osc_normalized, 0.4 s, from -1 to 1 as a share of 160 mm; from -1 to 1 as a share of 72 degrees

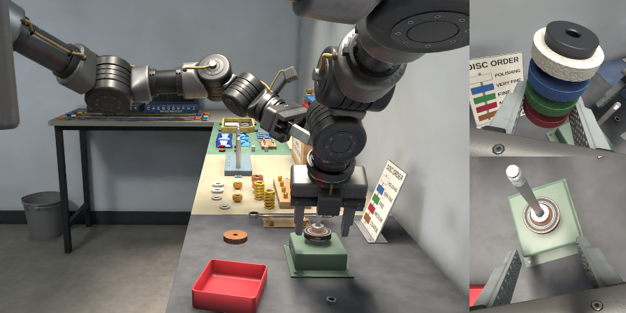R 580 -126 86, 27 38 -88, 81 -58 0, 64. L 696 5 194, 37 -85 -37, -92 -40 0, 46. Base. Camera 69 -689 384, 50 83 -23, 86 -52 1

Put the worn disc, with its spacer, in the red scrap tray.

[0.144, 0.202, -0.105, 0.015, -0.008, 0.003, -0.16, 0.093, 0.097, -0.017, 0.000, 0.000, 0.000, 0.34, 0.000, 0.000, 0.000]
